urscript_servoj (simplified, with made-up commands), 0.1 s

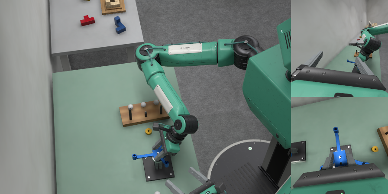R joints 81 36 -87 122 -130 100 103, 559 -143 902, 51 -19 -84, -35 -94 0, 39. L joints 43 8 0 108 84 -85 126, 604 94 1138, 24 -97 -7, -88 -18 -43, 110. Torso joints 561. Camera 1011 638 2488, -28 -53 -80, -87 50 -3
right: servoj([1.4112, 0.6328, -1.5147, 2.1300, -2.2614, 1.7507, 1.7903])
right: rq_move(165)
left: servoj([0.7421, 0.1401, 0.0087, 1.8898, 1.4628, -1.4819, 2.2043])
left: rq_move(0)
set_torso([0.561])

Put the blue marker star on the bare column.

right: servoj([1.4036, 0.6334, -1.5205, 2.1291, -2.2709, 1.7470, 1.7920])
right: rq_move(188)
